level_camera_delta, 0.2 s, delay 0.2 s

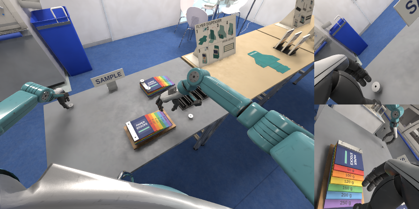R 51 519 372, 0 100 0, -100 0 9, 39, tips 15 20 124, 21 74 126, 4 74 125. L -507 571 448, 1 100 -1, 43 -1 -90, 41, tips 15 -18 124, 21 -74 126, 4 -74 125. Base. Camera 637, 0 79 61, 100 0 0

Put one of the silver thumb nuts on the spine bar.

R500500500500500500501t500500500m500501500 L479507514500489501498t500499500i500499500m500500500 B500500500
